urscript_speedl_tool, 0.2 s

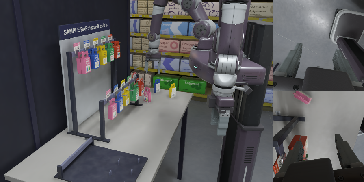R 110 431 1539, 0 100 0, 99 0 -14, 66. L 289 411 762, 0 100 0, 1 0 100, 66. Base. Camera 1480, 0 35 94, 100 -1 0

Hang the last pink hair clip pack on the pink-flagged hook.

speedl(in_tool([0.119, -0.040, 0.075, 0.02, -0.02, -1.77]), a=5) # right
rq_move(75) # right
speedl(in_tool([0.001, 0.002, 0.000, 0.00, 0.00, 0.00]), a=5) # left
rq_move(76) # left
set_base([0.000, 0.000, 0.00])
